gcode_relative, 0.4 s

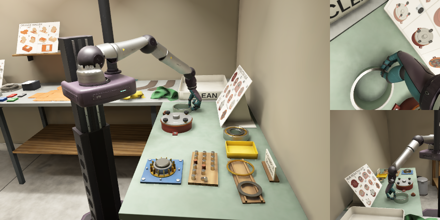R 14 644 872, -27 -37 -89, 53 72 -46, 5, tips 16 41 123, 23 60 124, 7 62 125, -10 40 58, -21 39 52. Base. Camera 1113 -409 1461, -74 56 -37, 62 78 -6

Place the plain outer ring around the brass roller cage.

G91 G1 X-0.2 Y-0.8 Z1.2 A0.0 B0.0 C0.0 S0.0
